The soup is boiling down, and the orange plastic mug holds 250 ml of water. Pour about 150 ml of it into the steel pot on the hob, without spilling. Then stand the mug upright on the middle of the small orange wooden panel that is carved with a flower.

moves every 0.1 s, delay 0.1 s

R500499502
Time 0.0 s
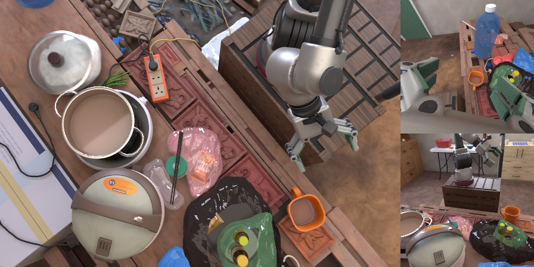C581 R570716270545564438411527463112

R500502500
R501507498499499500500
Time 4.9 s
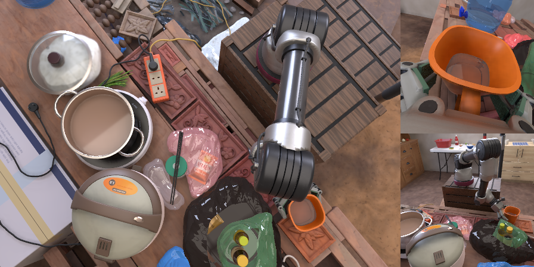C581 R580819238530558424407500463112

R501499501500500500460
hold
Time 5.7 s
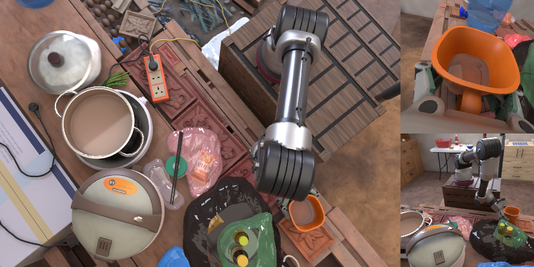C581 R580818238530558424407500463091

R499469501
R498460502
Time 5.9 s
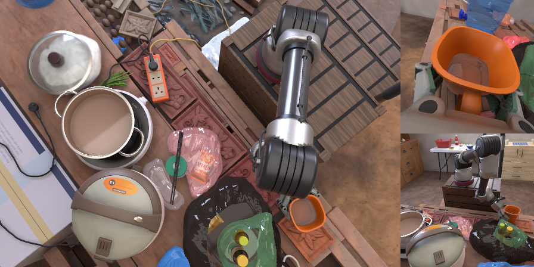C581 R580814238530558424407500463091

R496453502
R493447502
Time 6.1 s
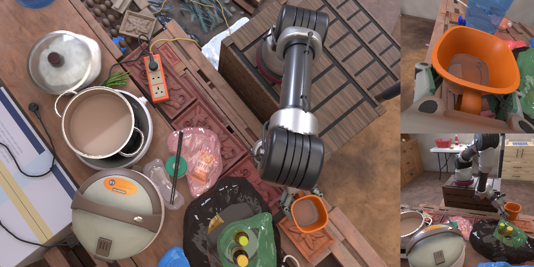C581 R580807238530558424407500463091

R489444502
R483443502
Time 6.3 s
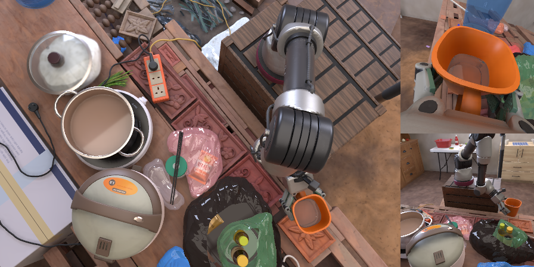C581 R578797238530558424407500463091

R476446503
R466453504499501500500
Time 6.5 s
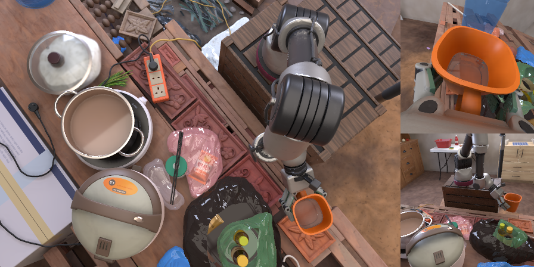C581 R575785238530558424407500463091

R458461507499502500500
R451471511500503500500
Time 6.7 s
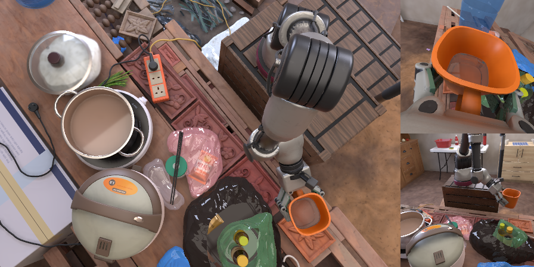C581 R569775239530558424407500463091

R448478514500504500500
R445485517500505500500
